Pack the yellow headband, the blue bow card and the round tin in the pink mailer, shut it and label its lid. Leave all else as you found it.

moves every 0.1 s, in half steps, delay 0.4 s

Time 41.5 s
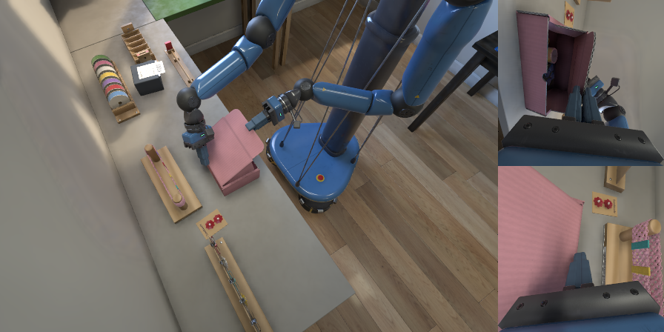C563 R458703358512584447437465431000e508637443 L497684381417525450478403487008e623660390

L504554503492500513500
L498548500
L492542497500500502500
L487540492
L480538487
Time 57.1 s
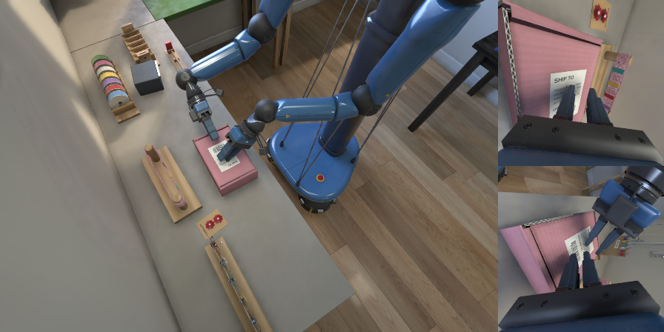C563 R467696380543550425525413457012e510647461 L474700361435566463443425467025e592659391

R505526491
R498520500 L503504496
R490512513 L508504485
R484506526 L516504472
R483506532 L519504466
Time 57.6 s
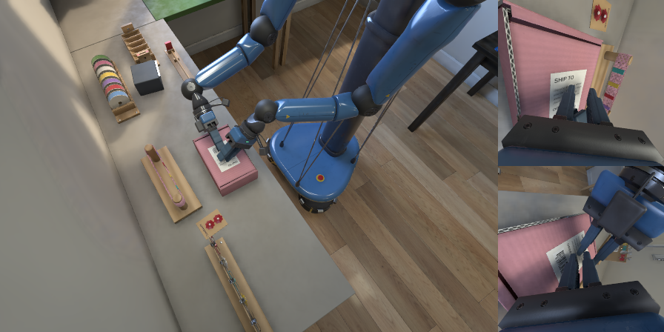C563 R473699369543550425525413456012e511646457 L474700361435566463443425467025e592659391

R484506530 L517504468
R489506521 L509504479
hold
hold
hold
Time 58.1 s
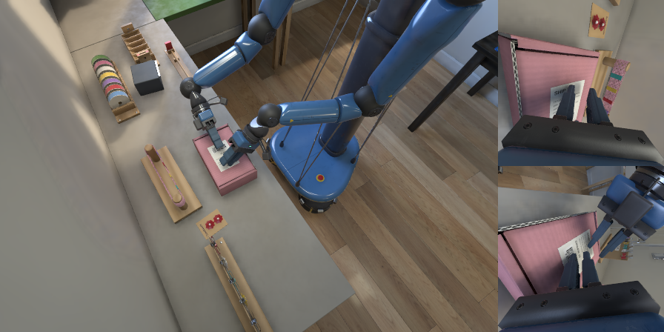C563 R471701374543549425525413457011e509645458 L477700356435566463442425467025e593660391

R499478506 L505478497
R500452516502500500540 L511452491500500498535
R502440541502500500540 L537440483
R508442572500500500540 L565442471
R510446588500500500540 L580446465
R512450588500500500535 L582450463
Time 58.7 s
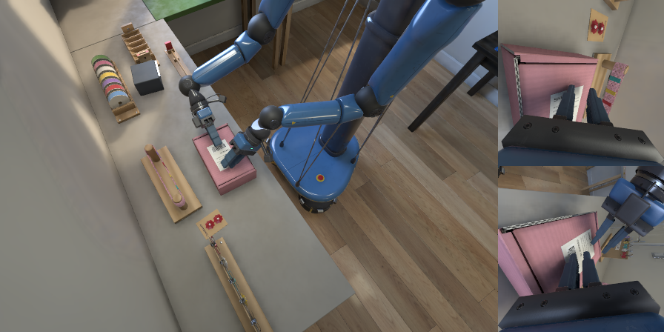C563 R470699376543550425525413457012e510646459 L478699354435567463442425467025e595660390

R508460574 L567460469
R505472555 L548472476
R502486531 L524486485
L507496495
hold
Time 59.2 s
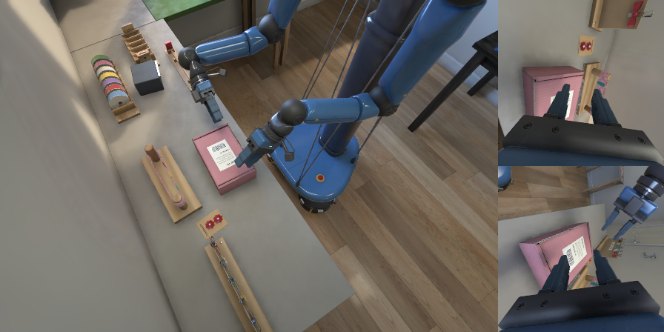C563 R471684394542551425525414456054e519654470 L494683347435567464442426467049e606661392

hold
hold
hold
hold
hold
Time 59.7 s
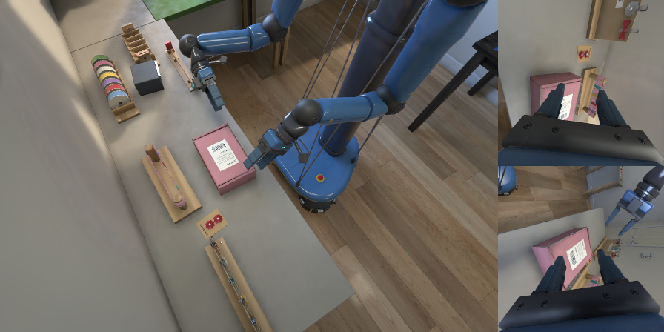C563 R472680402543550425525414456060e522655474 L501680343435567464442426467060e610661394

hold
hold
hold
hold
hold
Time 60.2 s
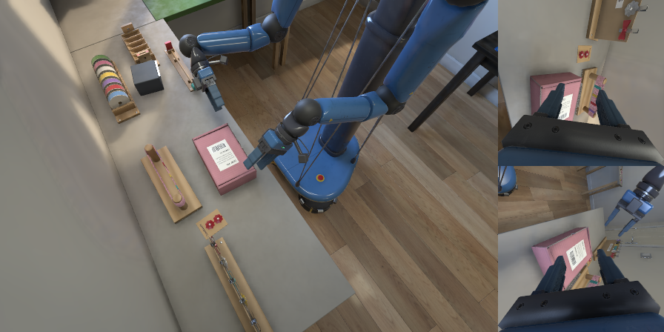C563 R472680402543550425525414456060e522655474 L501680343435567463442426467060e610661394

hold
hold
hold
hold
hold
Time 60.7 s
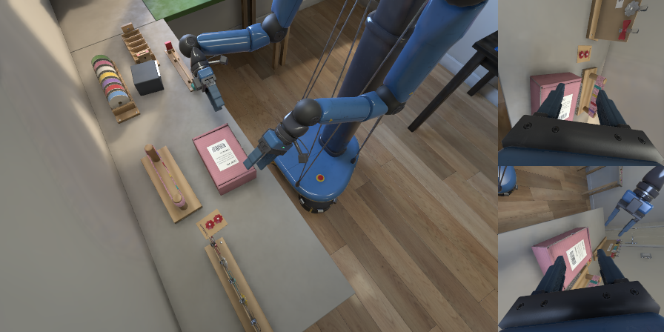C563 R472680402543550425525414456060e522655474 L501680343435567463442426467060e610661394

done
